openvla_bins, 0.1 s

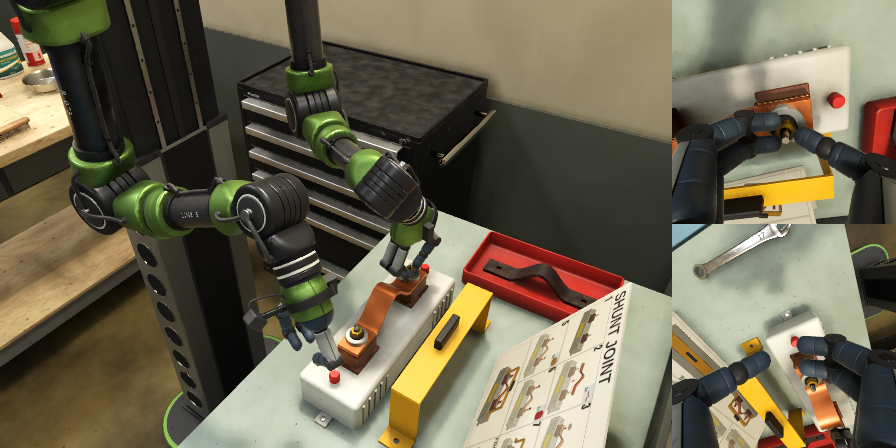R -36 187 771, 3 78 62, -56 -50 66, 23, tips 0 -21 130, 12 20 131, -12 20 131. L 139 89 999, 3 78 62, 78 -41 47, 11, tips 0 18 130, 12 -11 132, -12 -9 131. Base. Camera 1683, -2 -78 -62

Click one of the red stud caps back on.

128 128 128 128 128 128 48 128 128 128 128 128 128 128 128 128 128 128 128 128 128 128 2 128 122 125 128 133 126 128 127 126 128 128 128
